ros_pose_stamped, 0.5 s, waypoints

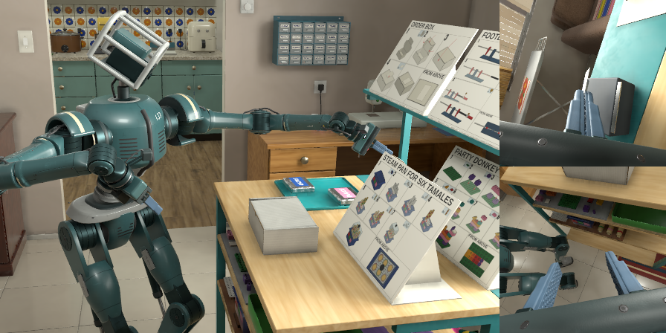R 405 -208 189, -5 67 -74, 99 -5 -11, 62. L 601 713 178, 75 46 -48, -24 -49 -84, 0. Base. Camera 1499 -1056 739, -63 71 -31, 75 67 2
right_pose: {position: {x: 0.4053, y: -0.2078, z: 0.1889}, orientation: {x: -0.689, y: -0.630, z: -0.220, w: 0.283}}
right_gripper: {position: 0.0617}
left_pose: {position: {x: 0.6009, y: 0.7128, z: 0.1778}, orientation: {x: -0.805, y: 0.306, z: -0.310, w: 0.403}}
left_gripper: {position: 0.0001}
base: {forward: 0.0000, left: 0.0000, turn_left: 0.000}

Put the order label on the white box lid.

right_pose: {position: {x: 0.4051, y: -0.2078, z: 0.1890}, orientation: {x: -0.689, y: -0.630, z: -0.220, w: 0.283}}
left_pose: {position: {x: 0.5819, y: 0.5182, z: 0.2089}, orientation: {x: -0.788, y: 0.346, z: -0.333, w: 0.386}}
left_gripper: {position: 0.0000}
base: {forward: 0.0000, left: -0.0001, turn_left: 0.000}
